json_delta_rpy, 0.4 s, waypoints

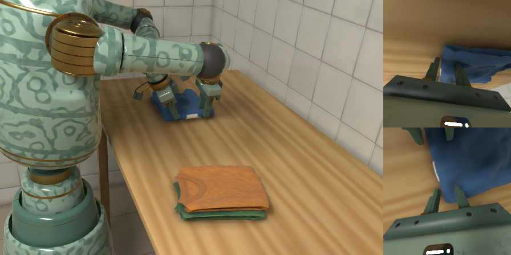R 524 61 31, 1 18 -98, 1 98 18, 36. L 417 65 30, 45 8 -89, 10 99 13, 36. Base. Camera -13 -1089 632, 35 81 -47, 93 -36 7

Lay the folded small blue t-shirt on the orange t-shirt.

{"right": {"position": {"x": 0.2, "y": 0.4, "z": -14.2}, "rotation": {"roll": 0.0, "pitch": -0.1, "yaw": 0.0}}, "left": {"position": {"x": -0.6, "y": -0.1, "z": -12.6}, "rotation": {"roll": -0.1, "pitch": 0.0, "yaw": 0.0}}}
